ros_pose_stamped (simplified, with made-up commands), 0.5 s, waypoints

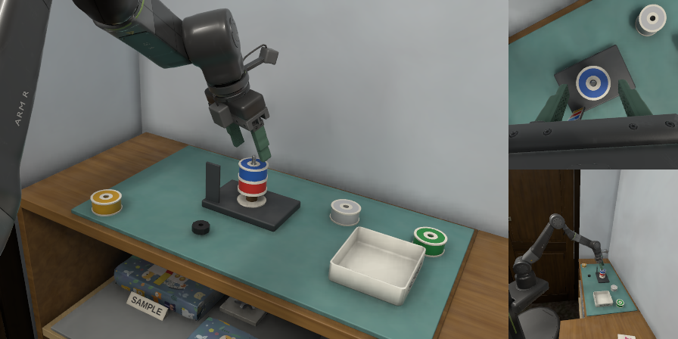R 480 -511 921, 10 -38 -92, -97 -24 0, 67. Base. Camera -321 -124 1311, 80 -40 -44, -42 -91 5
pose: {position: {x: 0.4804, y: -0.5107, z: 0.9208}, orientation: {x: 0.773, y: -0.603, z: 0.156, w: 0.121}}
gripper: {position: 0.0674}
base: {forward: 0.0000, left: 0.0000, turn_left: 0.000}

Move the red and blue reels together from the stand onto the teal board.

pose: {position: {x: 0.4842, y: -0.5213, z: 0.9211}, orientation: {x: 0.775, y: -0.594, z: 0.169, w: 0.132}}
base: {forward: -0.0001, left: 0.0001, turn_left: 0.000}
